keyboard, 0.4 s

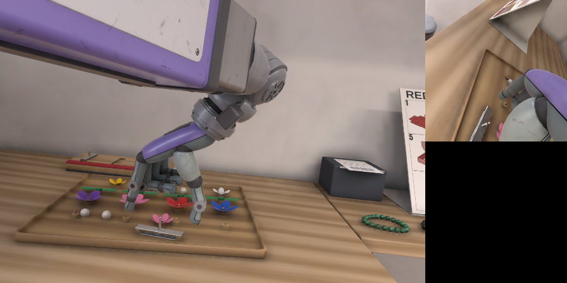R -57 178 455, 1 100 0, -98 1 19, 54, tips 15 -2 122, 15 97 121, 7 36 87, -8 32 78, -19 32 70. Base. Camera 225, 1 16 99, 100 -9 0

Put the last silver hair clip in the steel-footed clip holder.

> f19 x1
